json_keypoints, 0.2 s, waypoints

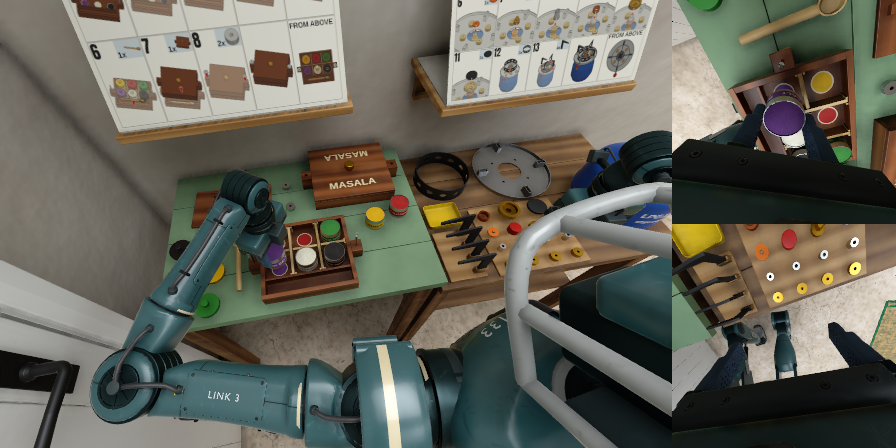R 320 -201 154, 0 0 -100, 0 -100 0, 110. L 352 403 100, -1 -1 -100, 92 -40 0, 49. Base. Camera 33 263 686, 54 -1 -84, -6 -100 -3
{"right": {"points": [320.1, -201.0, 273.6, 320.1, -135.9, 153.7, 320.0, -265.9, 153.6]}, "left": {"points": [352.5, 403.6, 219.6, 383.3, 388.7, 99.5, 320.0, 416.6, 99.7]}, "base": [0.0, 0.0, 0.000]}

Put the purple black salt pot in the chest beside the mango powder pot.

{"right": {"points": [320.2, -201.1, 273.5, 320.2, -136.1, 153.5, 320.2, -266.1, 153.5]}, "left": {"points": [351.9, 403.7, 209.9, 378.4, 391.4, 89.9, 324.1, 415.2, 90.0]}}
